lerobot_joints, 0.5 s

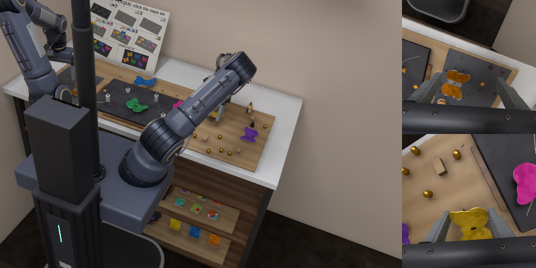R joints 17 51 23 76 -35 84 40, 482 -250 898, -40 0 -92, 35 93 -15, 62. L joints 11 1 -10 120 -23 53 7, 317 353 982, 0 0 -100, -26 97 0, 93. Torso joints 523. Base. Camera -795 -530 1905, 74 18 -65, 34 -93 13
{"right_j1.pos": 17.2, "right_j2.pos": 50.7, "right_j3.pos": 22.6, "right_j4.pos": 76.1, "right_j5.pos": -34.9, "right_j6.pos": 84.4, "right_j7.pos": 40.5, "right_grip.pos": 57, "left_j1.pos": 11.0, "left_j2.pos": 0.9, "left_j3.pos": -10.1, "left_j4.pos": 120.4, "left_j5.pos": -23.1, "left_j6.pos": 53.4, "left_j7.pos": 6.9, "left_grip.pos": 84, "t1.pos": 522.9, "forward.pos": 0.0, "left.pos": 0.0, "turn_left.pos": 0.0}

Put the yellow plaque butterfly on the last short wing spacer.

{"right_j1.pos": 10.8, "right_j2.pos": 49.9, "right_j3.pos": 32.9, "right_j4.pos": 80.4, "right_j5.pos": -38.3, "right_j6.pos": 83.1, "right_j7.pos": 23.5, "right_grip.pos": 53, "left_j1.pos": 11.0, "left_j2.pos": 0.9, "left_j3.pos": -10.1, "left_j4.pos": 120.4, "left_j5.pos": -23.1, "left_j6.pos": 53.5, "left_j7.pos": 6.9, "left_grip.pos": 84, "t1.pos": 522.5, "forward.pos": 0.0, "left.pos": 0.0, "turn_left.pos": 0.0}
